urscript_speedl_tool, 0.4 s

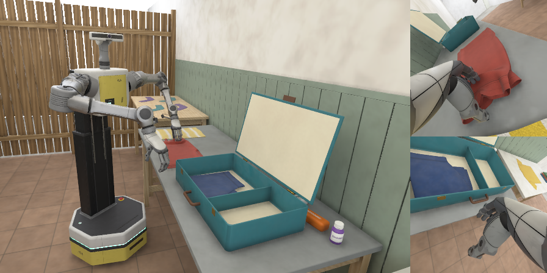R -206 502 1136, -23 97 12, 84 26 -48, 79, tips 11 3 134, 25 99 135, 7 98 135, -11 100 132. L -205 653 1964, 2 100 -5, -40 5 91, 81, tips 11 -2 134, 25 -99 135, 7 -99 135, -12 -100 131. Base. Camera 685, 1 30 95, 100 -5 0

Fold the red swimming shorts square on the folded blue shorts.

speedl(in_tool([0.000, 0.000, 0.000, 0.00, 0.00, 0.00]), a=5) # right
rq_move(61) # right
set_thumb([0.000, 0.000, 0.000]) # right
set_index([0.000, 0.000, 0.000]) # right
set_middle([0.000, 0.000, 0.000]) # right
set_ring([0.000, 0.000, 0.000]) # right
speedl(in_tool([0.001, 0.004, 0.000, -0.01, -0.02, 0.00]), a=5) # left
rq_move(54) # left
set_thumb([0.000, 0.000, 0.000]) # left
set_index([0.000, 0.000, 0.000]) # left
set_middle([0.000, 0.000, 0.000]) # left
set_ring([0.000, 0.000, 0.000]) # left
set_base([0.000, 0.000, 0.000])
